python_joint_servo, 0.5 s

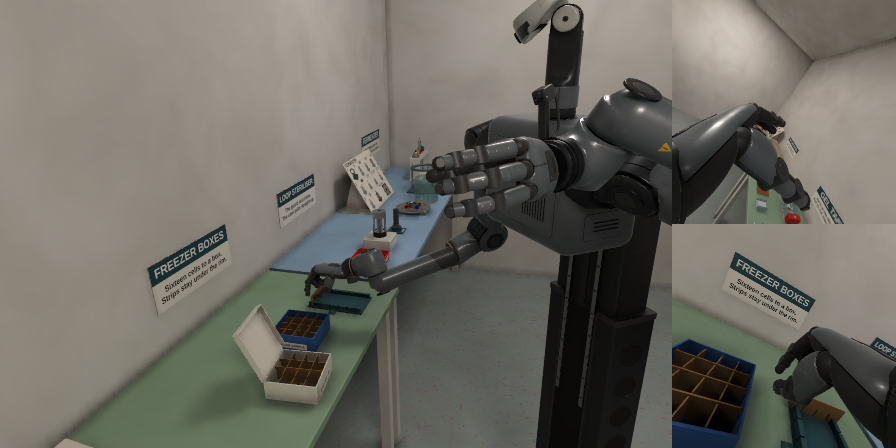R joints -16 15 0 91 -52 -30 89, 512 -442 94, 48 -18 -86, 62 -63 47, 1, tips 16 34 123, 25 59 125, 6 44 75, -13 40 66. L joints -33 75 64 141 -142 58 -50, 485 352 633, 94 -31 -16, -34 -91 -24, 96, tips 17 13 122, 29 -106 123, 6 -107 125, -18 -107 121. Torso joints 780. Camera 711 795 757, -21 -92 -33, -97 25 -7
right.servo_j([-0.283, 0.254, 0.005, 1.586, -0.905, -0.515, 1.554])
right.gripper.move(0.001)
right.move_thumb(0.016, 0.034, 0.123)
right.move_index(0.025, 0.059, 0.125)
right.move_middle(0.006, 0.044, 0.075)
right.move_ring(-0.013, 0.040, 0.066)
left.servo_j([-0.578, 1.312, 1.114, 2.465, -2.486, 1.006, -0.864])
left.gripper.move(0.096)
left.move_thumb(0.017, 0.013, 0.122)
left.move_index(0.029, -0.106, 0.123)
left.move_middle(0.006, -0.107, 0.125)
left.move_ring(-0.018, -0.107, 0.121)
torso.move(0.780)

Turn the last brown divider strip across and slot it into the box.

right.servo_j([-0.191, 0.321, 0.074, 1.634, -0.448, -0.921, 1.292])
right.move_index(0.024, 0.059, 0.125)
left.servo_j([-0.576, 1.315, 1.113, 2.465, -2.487, 1.008, -0.862])
